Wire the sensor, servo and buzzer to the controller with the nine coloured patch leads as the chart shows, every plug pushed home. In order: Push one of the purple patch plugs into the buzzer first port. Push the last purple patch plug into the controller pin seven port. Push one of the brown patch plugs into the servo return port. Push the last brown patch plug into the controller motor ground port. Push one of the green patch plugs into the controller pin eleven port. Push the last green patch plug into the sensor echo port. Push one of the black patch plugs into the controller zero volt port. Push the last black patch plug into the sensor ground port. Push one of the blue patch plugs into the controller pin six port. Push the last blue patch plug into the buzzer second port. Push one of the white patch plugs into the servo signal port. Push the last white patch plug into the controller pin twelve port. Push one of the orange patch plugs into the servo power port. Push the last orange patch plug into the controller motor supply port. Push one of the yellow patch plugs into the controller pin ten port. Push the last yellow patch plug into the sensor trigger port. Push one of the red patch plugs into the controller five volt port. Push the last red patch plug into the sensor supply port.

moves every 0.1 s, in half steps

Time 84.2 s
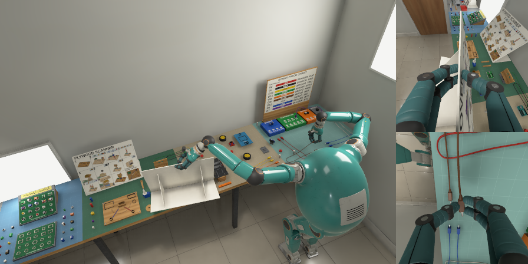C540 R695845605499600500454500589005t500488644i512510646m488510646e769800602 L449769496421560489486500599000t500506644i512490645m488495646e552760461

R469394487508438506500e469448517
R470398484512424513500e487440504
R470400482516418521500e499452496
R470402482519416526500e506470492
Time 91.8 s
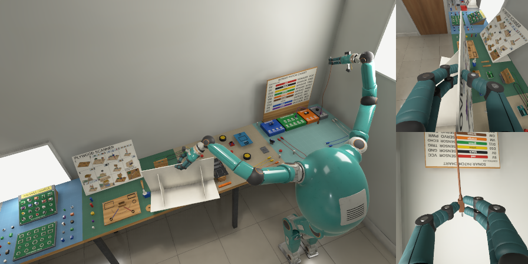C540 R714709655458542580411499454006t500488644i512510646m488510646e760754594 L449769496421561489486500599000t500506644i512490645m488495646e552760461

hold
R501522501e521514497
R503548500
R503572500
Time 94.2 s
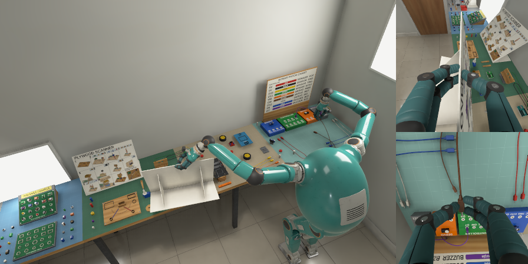C540 R712824643499600501406500467005t500487644i512510646m488510645e770788600 L449769496421561489486500599000t500506644i512490645m488495646e552760461

R465606545496502496500
R477610540
R486608532501500501500
R493600519
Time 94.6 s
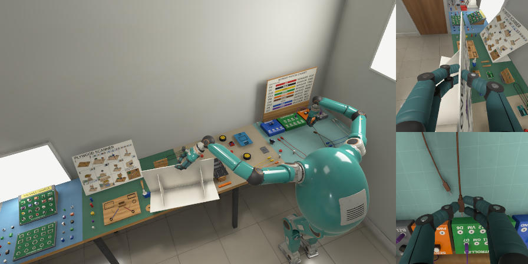C540 R706848652501600498405501468005t500487644i512510646m488510645e763799606 L449769496421561489486500599000t500506644i512490645m488495646e552760461

R500582508
R500562503e503520497
R500542500e501510499
R500522500
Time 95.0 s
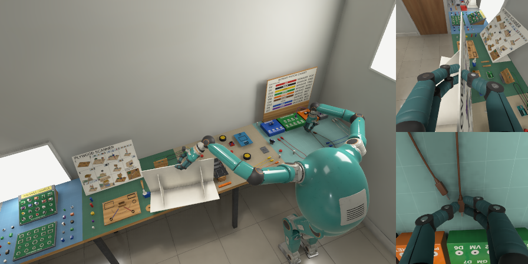C540 R706862653501600499405500468005t500487644i512510646m488510645e763804606 L449769496421561489486500599000t500506644i512490645m488495646e552760461

hold
hold
hold
R494498500500498500500
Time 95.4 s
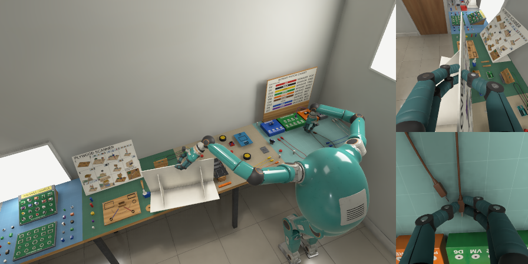C540 R706864653501600499405500468005t500487644i512510646m488510645e763804606 L449769496421561489486500599000t500506644i512490645m488495646e552760461

R490498498500494500500
R487500498500492500500
R487500498500494500500
hold
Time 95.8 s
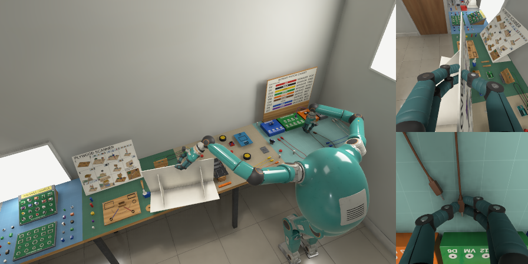C540 R704863653501600499407500464005t500487644i512510646m488510645e761805607 L449769496421561489486500599000t500506644i512490645m488495646e552760461

hold
hold
Rt500515493i500486493m500487494
Rt500499500i500499500m500499500
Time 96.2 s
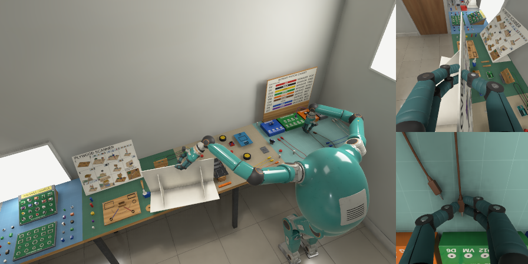C540 R703863653501600499407500463006t500487644i512510646m488510646e761805607 L449769496421561489486500599000t500506644i512490645m488495646e552760461

Rt500498500i500501500m500501500
Rt500498500i500503500m500503500
Rt500498500i500504500m500504500
Rt500494500i500509500m500508500
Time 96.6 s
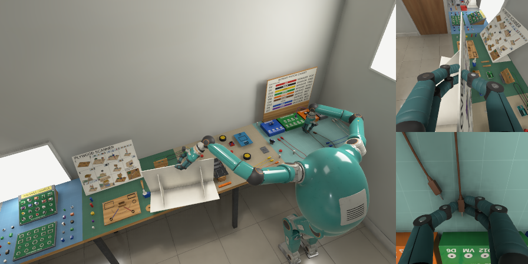C540 R703863653501600499407500464012t500484645i512512646m488513646e761805607 L449769496421561489486500599000t500506644i512490645m488495646e552760461

Rt500493500
Rt500496500
Ri500503500m500503500
Rt500500501m500502501
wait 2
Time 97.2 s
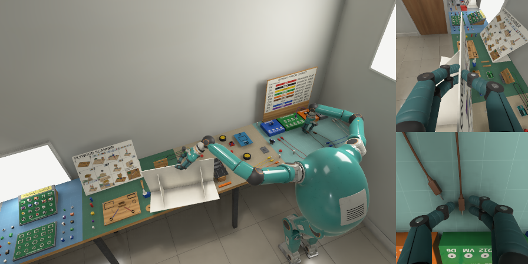C540 R703863653501600499407500464025t500478645i512520646m488520646e761805607 L449769496421561489486500599000t500506644i512490645m488495646e552760461

hold
hold
R500490500504496502500
R500472497513490505500
R502462496529484511500
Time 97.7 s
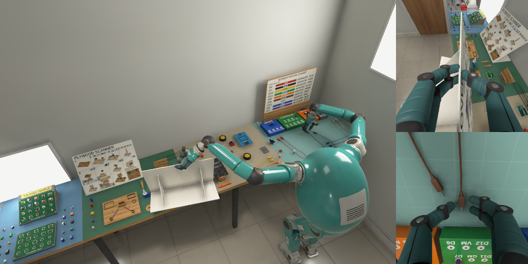C540 R703860653499600503408501460026t500478646i512520646m488521647e763803606 L449769496421561489487500599000t500506644i512490645m488495646e552760461

R502466493547480519500 Li500519490m500529481
R503472492561476529500
R505476490572474538500
R503484489563486543500
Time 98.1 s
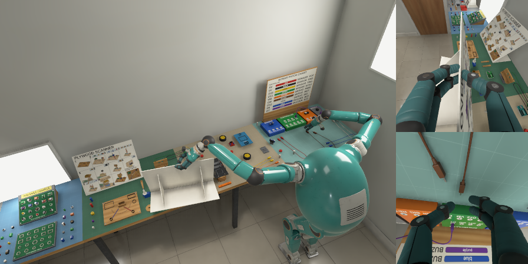C540 R703853652473583548416505445026t500478646i512520646m488521647e782797591 L449769496421561490487500599000t500506644i512490645m488495646e552760461

R501492489543506547500
R499500493526520552500
R499502496508532557500
R500504494494542565500
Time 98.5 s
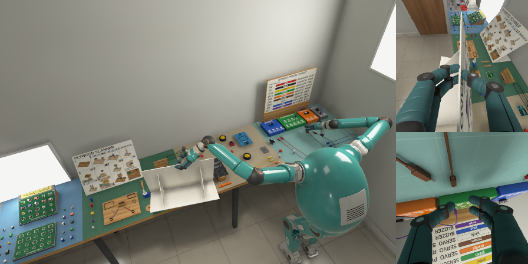C540 R702852651457562565411484457026t500478646i512520646m488521647e791793580 L449769496421561490487500599000t500506644i512490645m488495646e552760461

R500502497481550568500e512520486
R500502497473554568500
R499500499468556566500
R499502499466556566500
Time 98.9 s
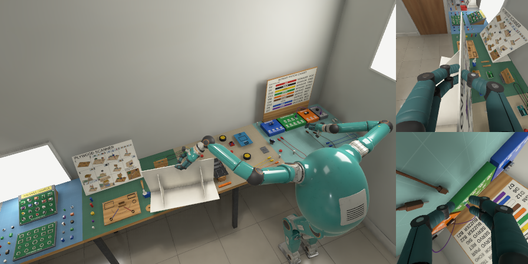C540 R702852650456551574427432504026t500478646i512520646m488521647e793800578 L449769496421561489487500599000t500506644i512490645m488495646e552760461

R499502499464556565500
R500502500464554565500
R499502499464554565500e494560497
R499502499467556565500
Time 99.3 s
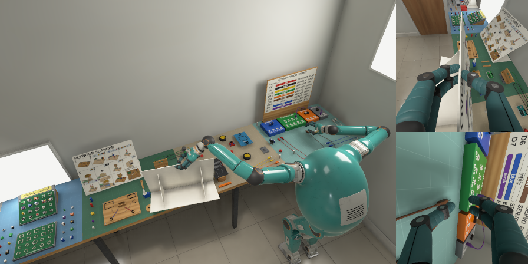C540 R702853650461551577469414542026t500478646i512520646m488521647e793812577 L449769496421561489486500599000t500506644i512490645m488495646e552760461

R497500500470556565500
R499502499470556565500e482586492
R499502499473554565500
R499502499474554567500
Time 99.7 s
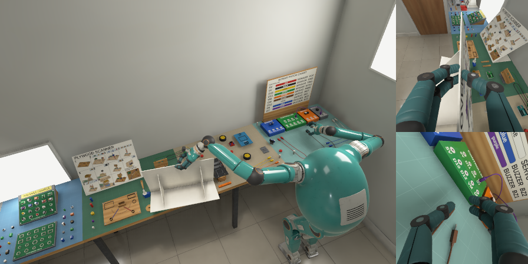C540 R702853650469551580532426560026t500478646i512520646m488521647e789831575 L449769496421561489487500599000t500506644i512490645m488495646e552760461

R499502499476552563500
R500502500482544554500e461574487
R499502501488534543500
R500502500490524531500
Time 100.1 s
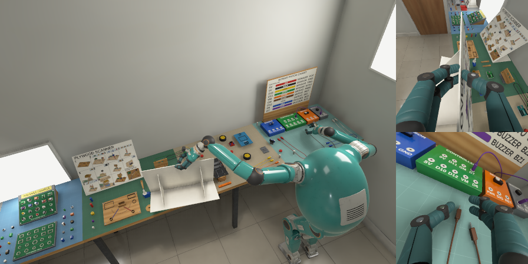C540 R702854650475551582576458550026t500478646i512520646m488521647e781847572 L449769496421561489487500599000t500506644i512490645m488495646e552760461

R499502499495514518500
R500500500498506507500
R500500500
hold
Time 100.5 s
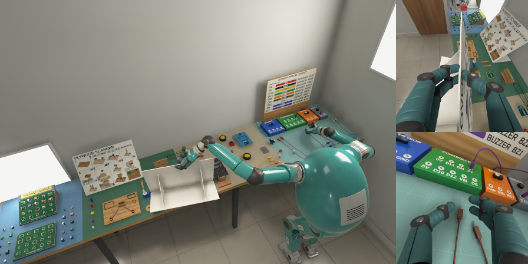C540 R701854650476551582582466546026t500478646i512520646m488521647e779851571 L449769496421561489486500599000t500506644i512490645m488495646e552760461

Rt500502500m500499500
R503508500t500505499i500498500m500497499
R506518503t500515494i500489497m500488496
R507528505t500505498i500497499m500496499
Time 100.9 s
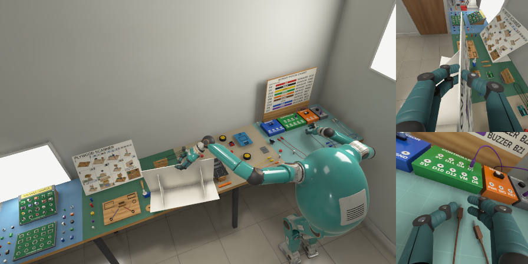C540 R702856650476551582582466546012t500487643i512516645m488515645e779851570 L449769496421561489486500599000t500506644i512490645m488495646e552760461

R508534503501502499500t500514494i500489496m500488496e502508482
R506532500t500494503i500503502m500503502
R503526500
R501520501
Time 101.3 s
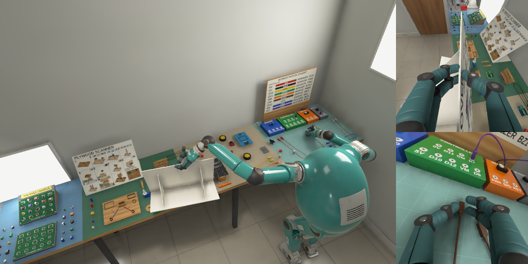C540 R703862650477551583582465545011t500487644i512515646m488514646e779853566 L449769496421561489486500599000t500506644i512490645m488495646e552760461

R500512500
R500508500
hold
hold
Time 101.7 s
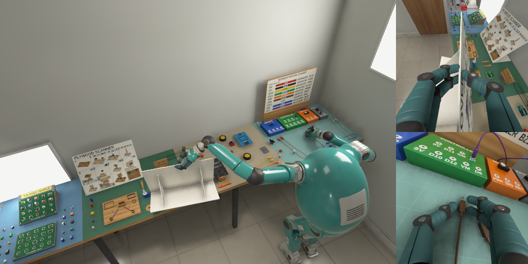C540 R703864650476551583582465545017t500483645i512517647m488516646e779854565 L449769496421561489486500599000t500506644i512490645m488495646e552760461

Ri500499500m500499500
Rt500504500i500495500m500495500
hold
Ri500495500m500495500
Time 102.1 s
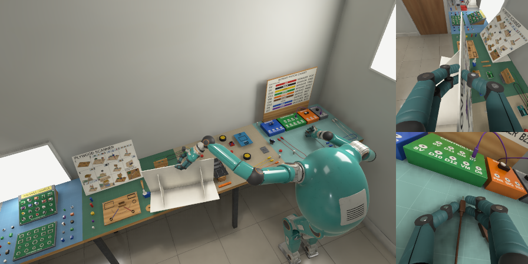C540 R703864650477551583582465545010t500486645i512513647m488513647e779854565 L449769496421561489487500599000t500506644i512490645m488495646e552760461

Rt500504501i500495500m500495500
Rt500504501i500495500m500495500
Rt500499500i500495500m500500499
Ri500494499m500500499
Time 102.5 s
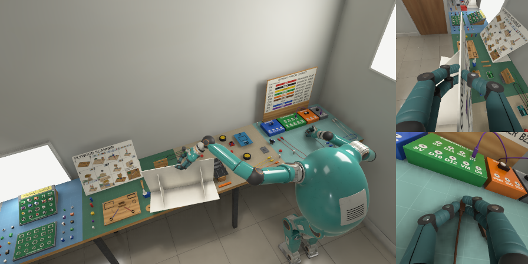C540 R703864650477551583582465545006t500487646i512508647m488512647e779854565 L449769496421561489486500599000t500506644i512490645m488495646e552760461

Rt500509496i500495498m500492497
Rt500522490i500487493m500482493
Rt500526487i500485491m500479491
R500486500t500522488m500478490
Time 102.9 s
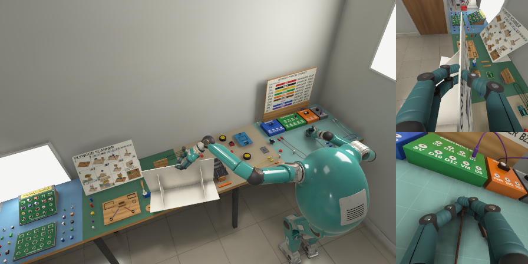C540 R703864650477551583582465545000t500493644i512499643m488513648e779854565 L449769496421561489486500599000t500506644i512490645m488495646e552760461

R500466500t500516492i500493497m500478490
R506444503497494484500t500510495i500498499m500481492e513452545 Lt500474484m500530480
R517428506493484463500e523410571
R528426513492472443500t500513494i500496498m500480491
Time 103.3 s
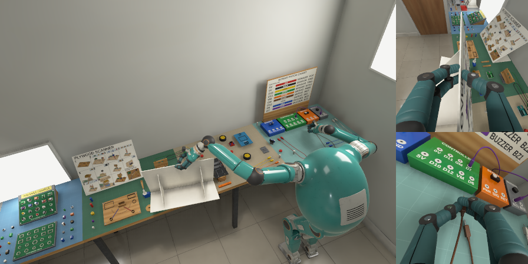C540 R705853651479556580574456550000t500492644i512500643m488513648e781844574 L449769496421561489486500599000t500506644i512490645m488495646e552760461

R538436515488462430500t500516492i500493497m500478490
R546448518485456427500t500519489i500491495m500475488
R549460518485452430500t500516492i500494497m500478490
R550474519486446431500t500515492i500495497m500479490
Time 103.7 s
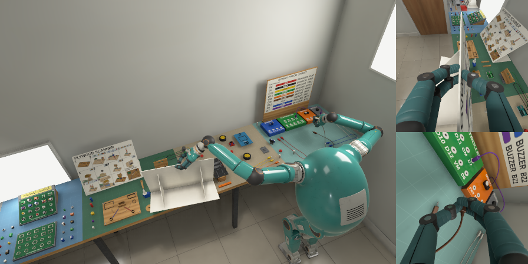C540 R716841655491573568517434573000t500493644i512499643m488512648e787817584 L449769496421561489486500599000t500506644i512490645m488495646e552760461

R550486519486442434500t500516492i500495497m500478489
R549494521486440437500t500512494i500497498m500480491
R547498522489436440500t500516492i500494497m500478489
R544500530490434444500t500519490i500492496m500475488
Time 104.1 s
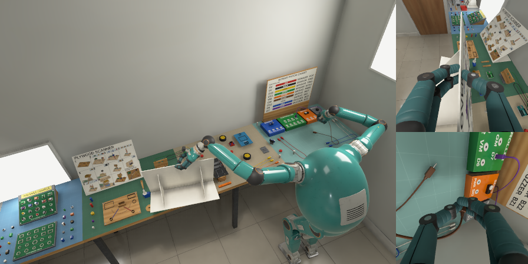C540 R726840659498582557454448572000t500493644i512499643m488512647e788803584 L449769496421561489486500599000t500506644i512490645m488495646e552760461

R541500539494430446500t500522488i500489494m500473486
R534500550497428449500t500524485i500488493m500470484
R528500561500426449500t500527483i500486491m500468482
R519502572501426450500
